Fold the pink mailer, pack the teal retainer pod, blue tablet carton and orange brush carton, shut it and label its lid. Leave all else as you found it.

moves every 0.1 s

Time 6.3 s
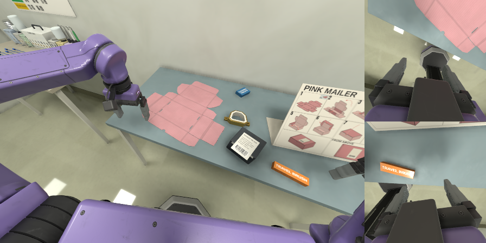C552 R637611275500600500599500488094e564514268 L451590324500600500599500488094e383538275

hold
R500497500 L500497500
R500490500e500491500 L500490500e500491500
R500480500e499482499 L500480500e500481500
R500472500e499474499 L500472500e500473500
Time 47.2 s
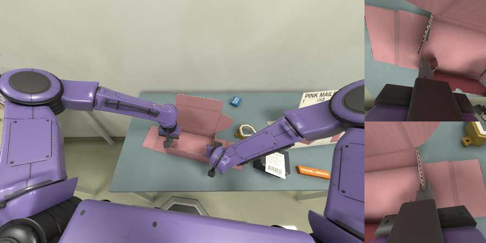C552 R539652322511579560598500482002e583542288 L483644326500600500598500479000e412548306

L522508480
L517507476
L512505477
L508505481
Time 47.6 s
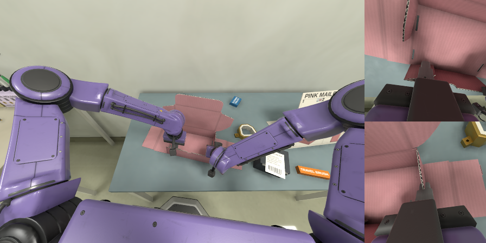C552 R539652323511579560598500482002e583542288 L489646319500600501598500479000e418547308

hold
L503501496
L504485510
L504467522e494491494
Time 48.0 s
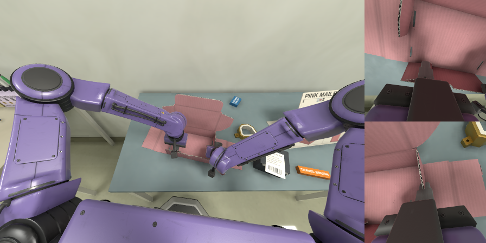C552 R538652322511579560598500482002e583542288 L490644318500600501598500479000e419546307

L496456532e485489490
L482458535e474492488
L463471533e464497485
L449484529e456502482
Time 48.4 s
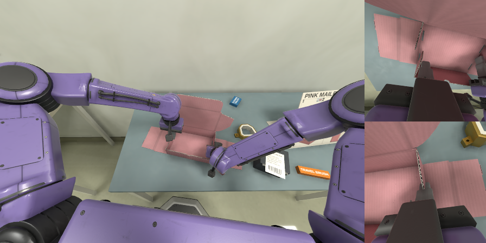C552 R538652322511579560598500482002e583542288 L483632328500600501598500479000e412543304

L441495526e453510481
L438502524
L440513522
L441523521
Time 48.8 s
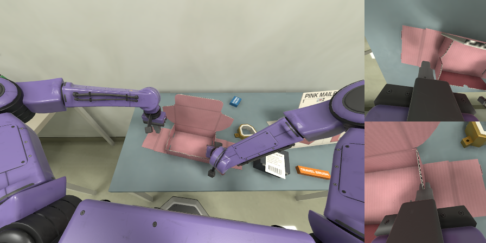C552 R539652322511579560598500482002e583542288 L464632336501600501598499479000e397547297

L444532519e468525486
L445536519e472527487
L446538518e475528488
L449536517
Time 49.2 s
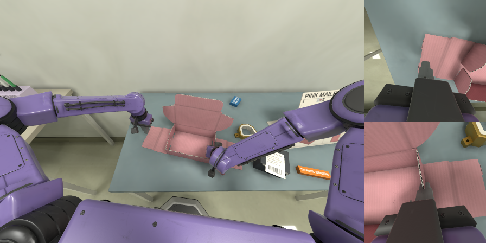C552 R539652322511579560598500482002e583542288 L446644342501600500598499479000e387555293

L463526512
L480514507
hold
hold
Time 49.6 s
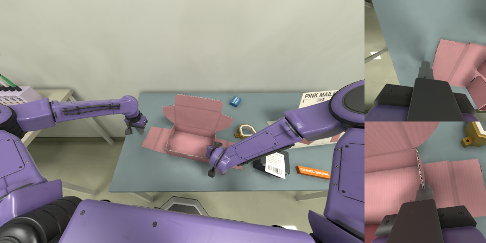C552 R539652322511579560598500482002e583542288 L439649344500600501598500479000e384559291

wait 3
L501501502
hold
L501501502
hold
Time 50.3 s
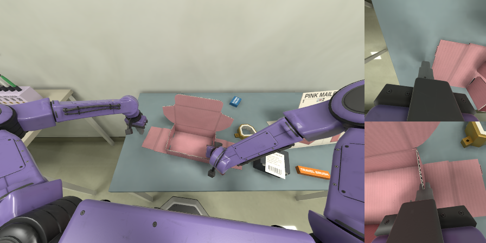C552 R538652322511579560598500482002e583542288 L439649344500600501598500479000e384559291

hold
L504511504499501500500
L507521506499502500500
L509523506499503500500
L509517503
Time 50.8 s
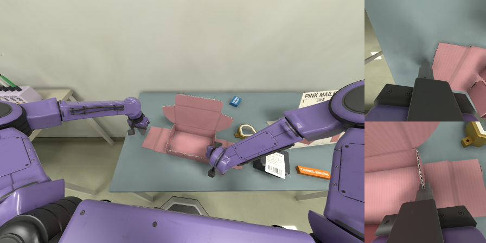C552 R538652322511579560598500482002e583542288 L441654345500600500597500477000e387560294

L510508500500501500500
L510504498
L508502499
L505501500
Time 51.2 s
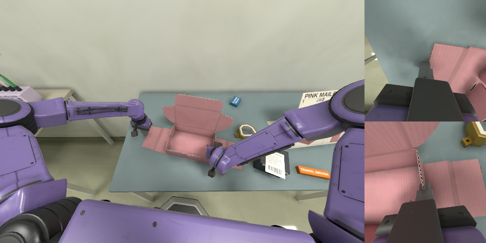C552 R539652322511579560598500482002e583542288 L443655345500600500597500476000e389560296

L503497501
L504491500e498500498
L506484500
L508479499
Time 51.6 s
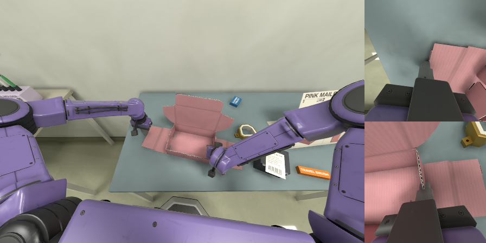C552 R539652322511579560598500482002e584542288 L444653345499600500597501476000e389560295

L511476499
L513475498
L517475497
L519477496
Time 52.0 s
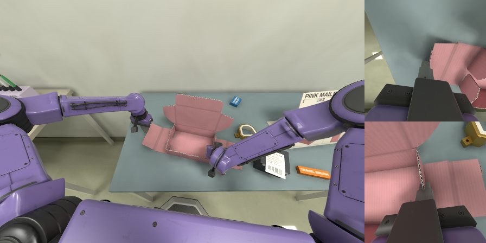C552 R539652322511579560598500482002e584542288 L446645345499600500597501476000e389556295

L517483497
L510492498
L489508504e492509496
L470524508
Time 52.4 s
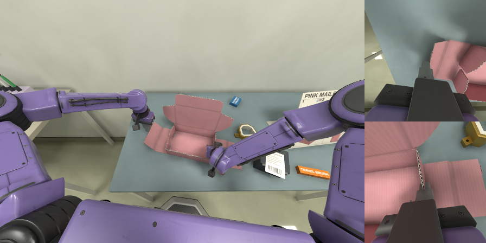C552 R538652322511579560598500482002e583542288 L449641344500600500597500476000e390554295

L468538509
L479544505
L497534501499500496500
L509518498498500492500
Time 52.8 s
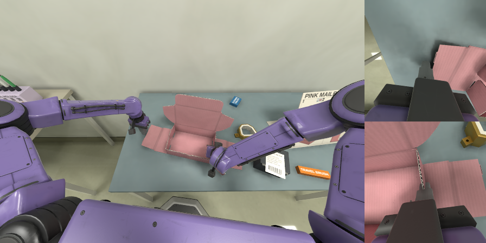C552 R539652322511579560598500482002e584542288 L441654346501600499597499476000e387560294

L513498498496500488500
L513485498495500485500
L513476498494500483500e487507488
L515473497493500482500e487508488
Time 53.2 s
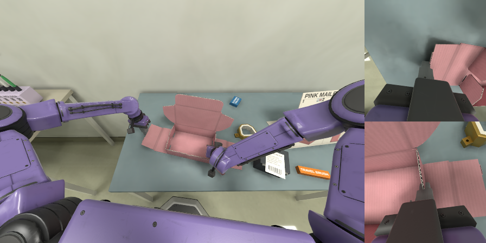C552 R539652322511579560598500482002e583542288 L445651345516599494596483477000e384562292

L518474496492501483500
L521478496491502484500
L523484496492501486500
L524488496494501488500
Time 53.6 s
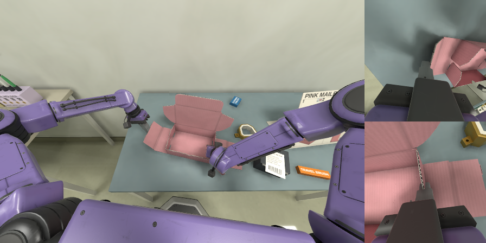C552 R539652322511579560598500482002e584542288 L451643343533593485591464478000e382564291

L523486496
L521482496499500496500
L520477496
L520474496502499499510
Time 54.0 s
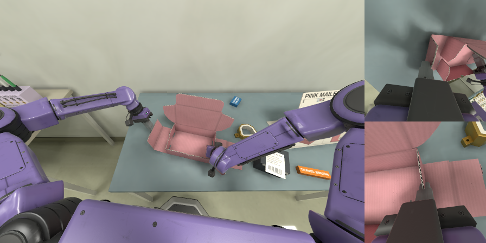C552 R539652322510580559598501481002e584542288 L458638342539590483588458479000e383563291

L522474496505498501500
L525475495508497504517
L529480494510497508500e511481505
L533485493512497512515e519476510
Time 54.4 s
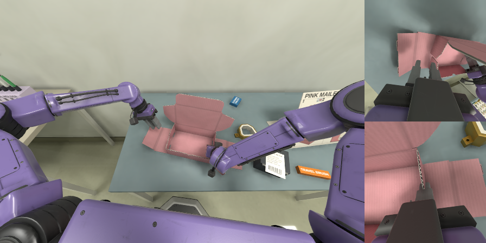C552 R539652322511580559598500482002e584542288 L465629340536593491590463478025e385557291

L536492492513497514500e528473515
L539497492515497515515e536469518
L537503492515498515500e543469519
L534507493516498515507e547470518
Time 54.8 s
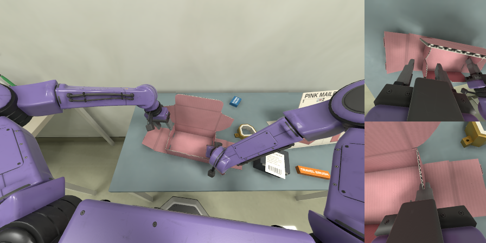C552 R538652322511580560598500482002e583542288 L477628337520598507596482477055e395548297

L528510495517499513500
L522512498517499510500
L514516500516499505500
L508519500514500501500
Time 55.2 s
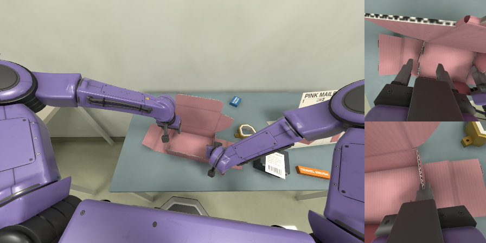C552 R538652322511580560598500482002e583542288 L485631336507596525597499477062e409540301

L504522500513500498500
L501523500512500497496
L500525500512500497500e504510507
L499525500512500497491
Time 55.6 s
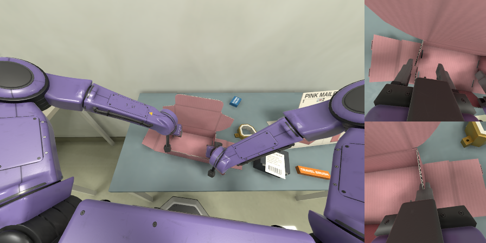C552 R538652322511580560598500482002e583542288 L486638336509592539597500477062e412541303

L499525500512500497500
L499524500511500497490
L499523500510500497500
L499521500508501498496
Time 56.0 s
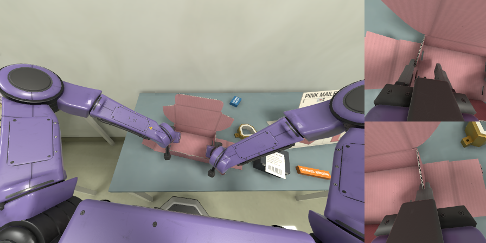C552 R538652322511580560598500482002e583542288 L485646335512586550597500477052e414546306

L499517500
L499512501
L499510502
hold
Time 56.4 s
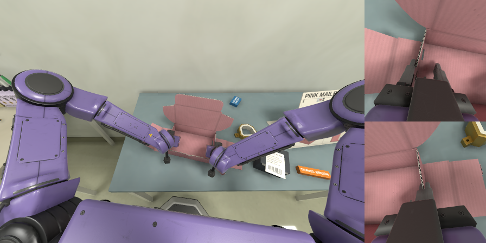C552 R538652322511580560598500482002e583542288 L485651335513583554597500476048e415550308

L499501501500500500497
L498496501499500501500
L497492501499500502492
L495493502500500503500
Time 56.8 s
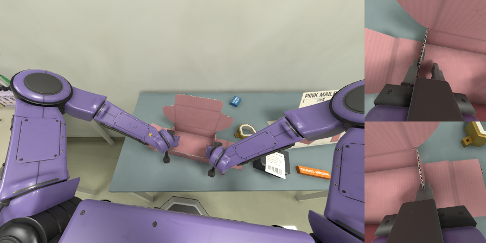C552 R538652322511580560598500482002e583542288 L484650335513583554597501476037e414549307

L493496503502500504490
L492498503503499505500
L493497503502499506493
L495496502501500506500
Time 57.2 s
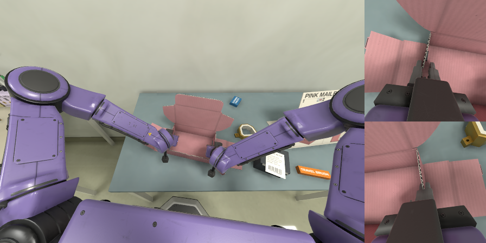C552 R538652322511580560598500482002e583542288 L482648336508583556597506477020e415547307

L497496502501500505480
hold
L500498501
hold
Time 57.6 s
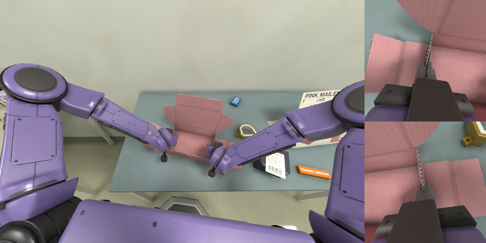C552 R539652322510580560598501482002e584542288 L481647336507583555597509475006e415545306

hold
L502500502
hold
hold
L501500502501499502520
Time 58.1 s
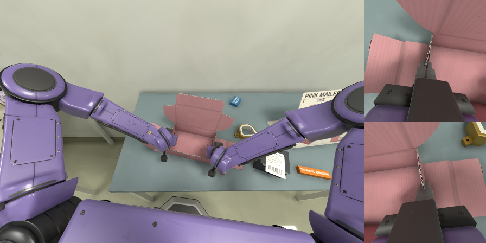C552 R539652322510580560598501482002e584542288 L481647336507583555596508475006e415545306

hold
hold
hold
L500498501499499500500
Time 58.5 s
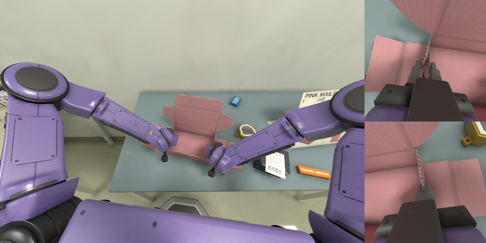C552 R538652322511580559598500482002e583542288 L481647336505583556597510476026e416545306

L499484501490499498500e484491490
L498467501479498496500e471482479
L495457501470498498500e469480476
L492458500466499500500e474487481
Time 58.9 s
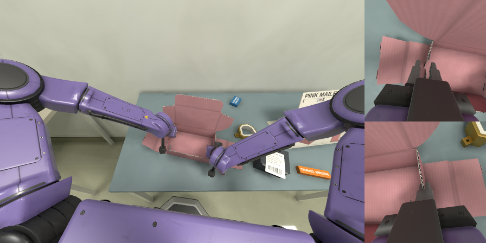C552 R539652322511580560598500482002e583542288 L480638336506593537597503477026e410541301

L479469503469501500500e470501485
L463482508475501498491e462513485
L448493513481501496500e454521482
L440499515485501495493e454525480
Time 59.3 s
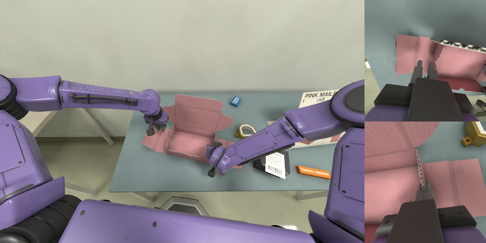C552 R538652322511580560598500482002e583542288 L468631339508599510597495476010e398543296

L439502516487501495500e458526479
L440506516488501495496e464526480
L446518514489501492500
L455532512489501490495
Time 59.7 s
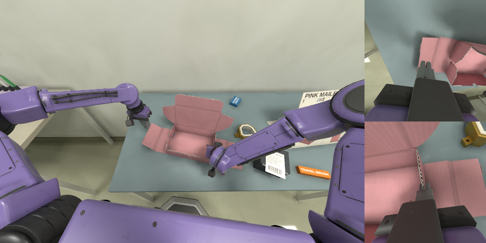C552 R539652322511580559598500482002e583542288 L449634343516599497596484476000e386551289

L472546507492501490500
L488552503494500492500
L498541500
L501523500499500498500
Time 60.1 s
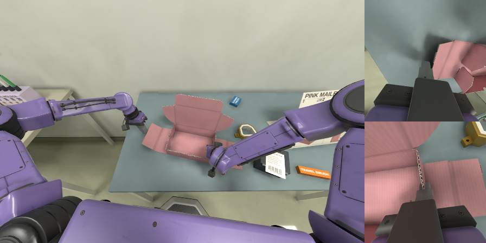C552 R539652322511580559598500482002e583542288 L444648344524596490594474477000e383560290

hold
hold
hold
L500482502501499499500e493499492
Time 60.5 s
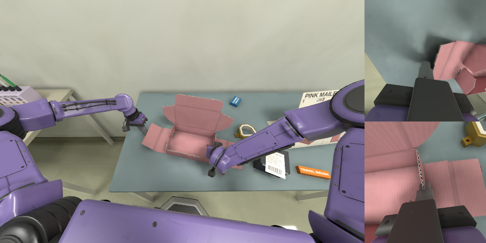C552 R539652322511580559598500482002e583542288 L444649344524596490594474477000e383560291

L502465502503498497500
L520461499508496491500
L540473496512494487500
L557491496514493484500
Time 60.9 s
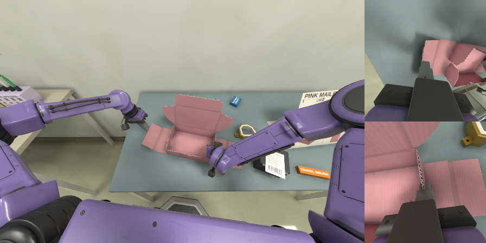C552 R539652322511580559598500482002e583542288 L451639344534594500592467479000e379560286

L563503501515493484500
L563515506514493485500e514505518
L561520508512494488500e522503526
L553518499507497498500e534492532
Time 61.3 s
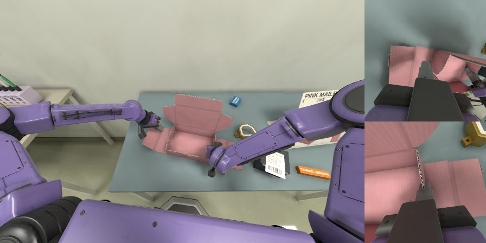C552 R539652322511580559598500482002e583542288 L471643345546587517588457480000e383560290

L545511488501501509500e545478534
L536506478497503519500e552469532
L530504476496503523500
L529504484501501521500
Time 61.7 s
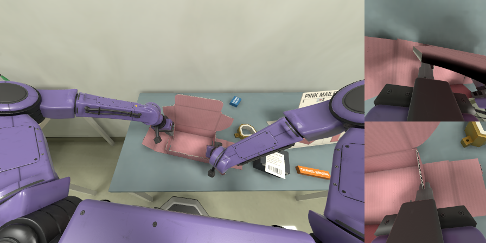C552 R538652322511580559598500482002e583542288 L483645338530594514594474478000e398552301

L529502496508499516500
L529502508515498511500
L527501515518498507500e549483509
L525501517516499503500
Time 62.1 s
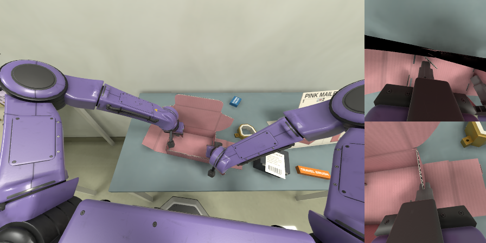C552 R538652322511580559598500482002e583542288 L492646340516594529597490478000e417543306

L521500517513499500500
L515501512
L509500508
L504500504501500499500
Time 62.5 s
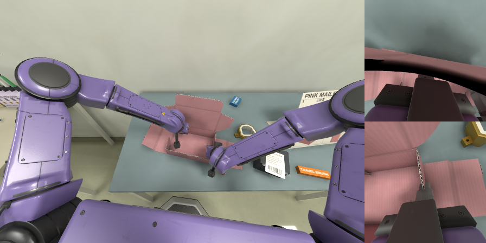C552 R539652322511580559598500482002e583542288 L497646344516591537597492478000e424543307

L500498500499500500500
L492485488492501504500
L481470475484501509500e482483486
L467461471478502511500e468483482
